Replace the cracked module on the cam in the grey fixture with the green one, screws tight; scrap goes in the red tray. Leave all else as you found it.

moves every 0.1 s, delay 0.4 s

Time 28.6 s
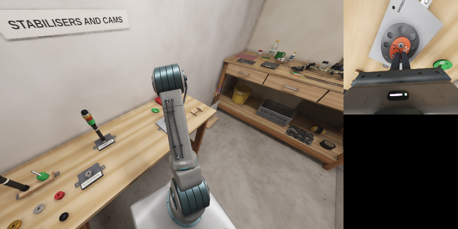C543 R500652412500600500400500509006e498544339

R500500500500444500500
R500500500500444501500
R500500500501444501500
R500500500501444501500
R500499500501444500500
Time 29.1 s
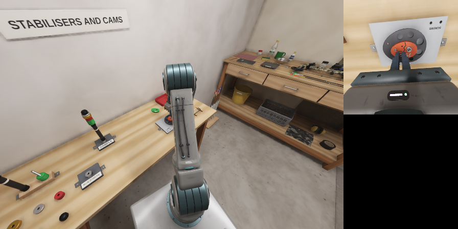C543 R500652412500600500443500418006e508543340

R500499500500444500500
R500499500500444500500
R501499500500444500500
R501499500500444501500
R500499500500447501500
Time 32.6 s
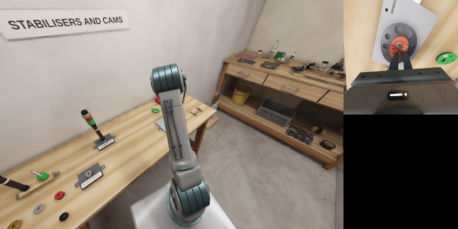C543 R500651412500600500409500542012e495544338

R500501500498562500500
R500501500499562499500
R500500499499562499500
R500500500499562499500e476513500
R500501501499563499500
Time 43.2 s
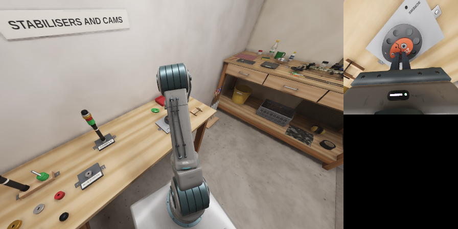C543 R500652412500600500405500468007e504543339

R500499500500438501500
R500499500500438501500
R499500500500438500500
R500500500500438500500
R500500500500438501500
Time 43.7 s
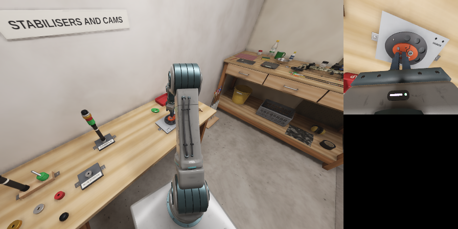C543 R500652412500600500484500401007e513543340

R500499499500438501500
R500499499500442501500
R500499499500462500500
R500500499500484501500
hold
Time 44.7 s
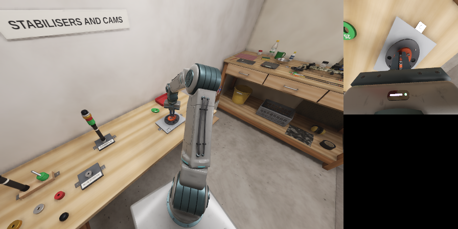C543 R500652412500600500598501480007e525545342

hold
R500498500
R500495500500504499500
R500495500500524499500
R499498500500547500500
R499500500500560500500
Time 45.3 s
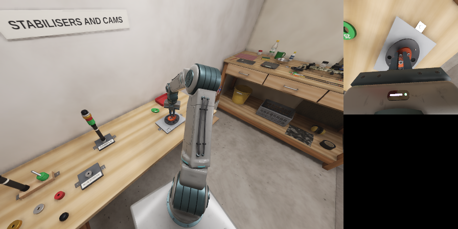C543 R500652412500600499598500480012e525545342

R500500500500562500500
R500500500500562499500
R500500500500562499500
R500500500499562499500
R500500500499562500500
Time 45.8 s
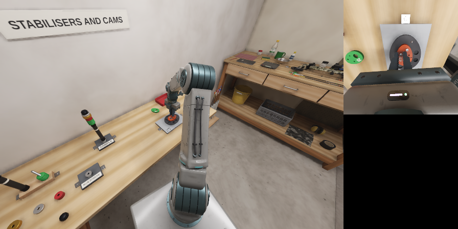C543 R500651412500600500567500425012e520544341

R500500500500562500500
R500501499500562499500e479500497
R500500499499562499500
R500500500499562500500
R500500501500562500500
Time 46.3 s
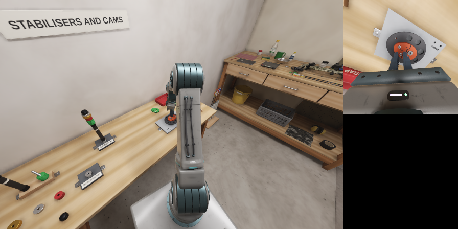C543 R500650412500600500465500406012e511543339

R500501500499562500500
R499501500499562499500
R500500500499562499500
R500500500499562499500
R501500499499562500500
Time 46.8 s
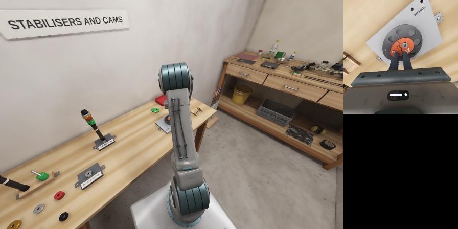C543 R500650412500600500401500487012e502543338

R500501500500562500500
R500500500500562499500
R500500500499562499500
R500500500499562500500e477509500
R500501500499562500500
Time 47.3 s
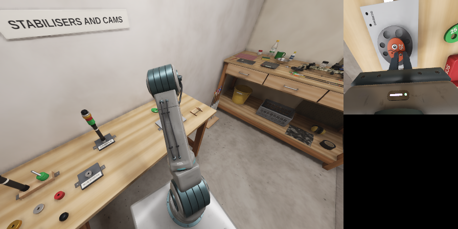C543 R500650412500600500442500582012e493544338

R500500500499562499500
R500501500499562499500
R500500500499562499500
R500500500499562500500
R501501500499558500500
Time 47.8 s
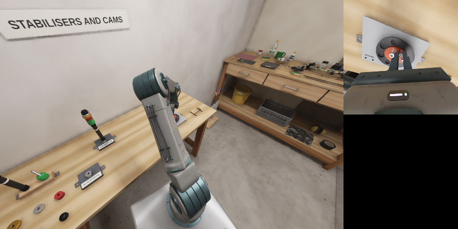C543 R500650412500600500555500584012e481549337

R501502500499538500500
R500503500500516499500
hold
hold
hold
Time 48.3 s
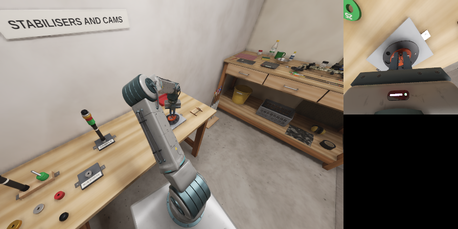C543 R500650412499600500600501506012e473554338

R500501500500475501488
R500501500500451501500
R500500500501439501500
R500500500501438500500
R500500500501438500500
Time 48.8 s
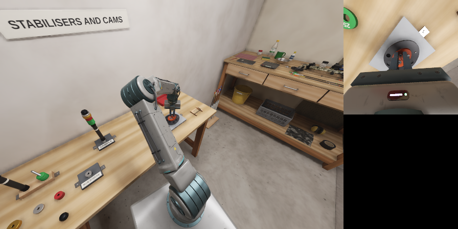C543 R500651412500600500600500502009e471555338

R500500500501438501500
R500500500501438501500
R500500500501438501500
R500500500501438501500
R500500500501438501500
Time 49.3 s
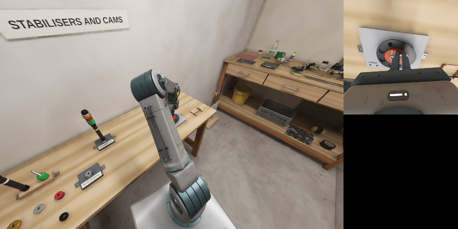C543 R500651412501600500548500588007e481550338

R500500500501438501500
R500500500501438500500
R500500500501438500500
R500500500501438501500
R500500500500438501500
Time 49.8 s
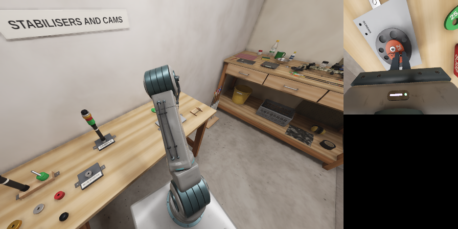C543 R500651412500600500444500583007e491545338

R500500500500438500500
R500499500501438500500
R500499500501438501500
R500500500500438501500
R500500500500438500500
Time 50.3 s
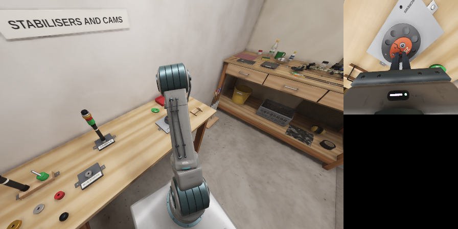C543 R500652412500600500402500479007e502543339

R500500500501438500500
R500499500501438501500
R500500500500438501500
R500500500500438500500
R500500500500438500500
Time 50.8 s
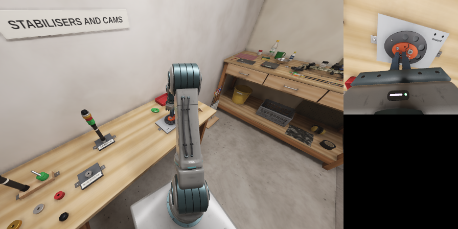C543 R500652412500600500463500407007e509543340

R500500500501438501500
R500500500500438501500
R500500500500441501500
R500500500500462500500
R500500500500484501500
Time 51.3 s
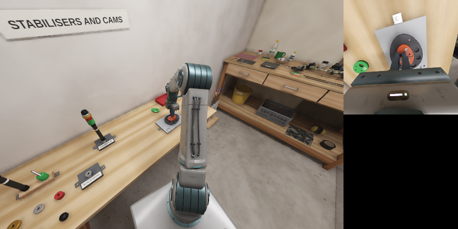C543 R500652412501600500565499424007e518544341

hold
R500500500500500500500
hold
hold
R500500500500501500510
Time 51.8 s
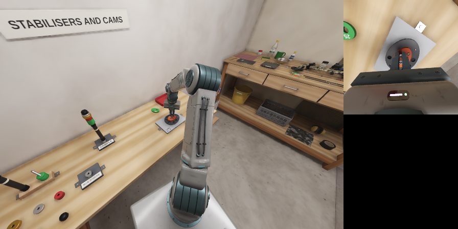C543 R500652412500600500598500481007e525545342

R500500500500500500505
hold
hold
R500498499
R500496499
R500496500500513500500
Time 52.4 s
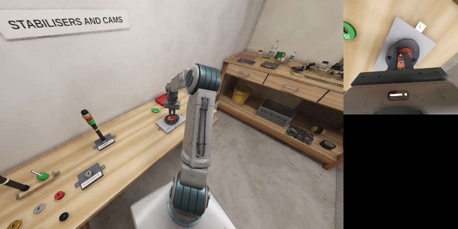C543 R500652412500600500598500481012e525545342

R500498500500535500500
R500499500500553500500
R499500500500559499500
R500500500500560499500
R500500500500560499500
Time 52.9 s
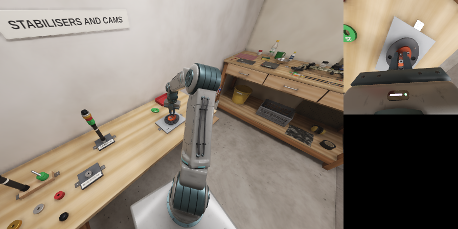C543 R500651412500600500595500469012e525545341

R501500500500560500500
R500500500499560500500
R500500500499560500500
R499500500499561500500
R499500500500561499500
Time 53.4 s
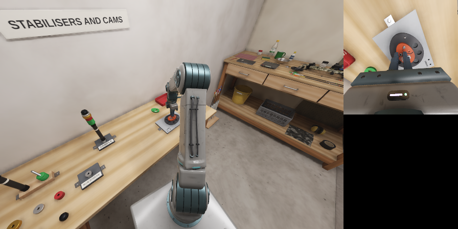C543 R500650412500600500523500403012e516543340

R500501500499560499500e479500498
R500500500499560499500
R500500500499560500500
R500500500500560500500
R501501500500560499500
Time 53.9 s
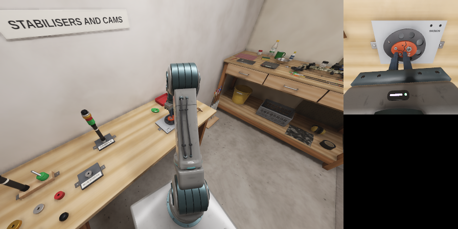C543 R500650412500600500426500432012e508542339

R500501500499560499500
R500501500499560500500
R500500500499560500500
R500500499499560500500
R500500500499560499500
